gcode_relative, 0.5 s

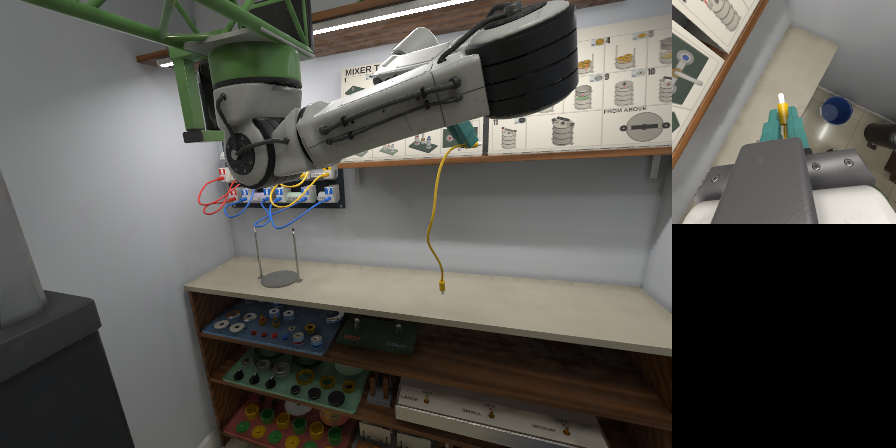R 664 -325 458, 36 -47 -80, -79 -61 0, 14. Base. Camera -128 -301 476, 90 36 -26, 35 -93 -7

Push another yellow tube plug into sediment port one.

G91 G1 X-0.4 Y-0.1 Z-0.1 A0.0 B0.0 C0.0 S0.0
M100 (base) -56.2 103.7 0.0
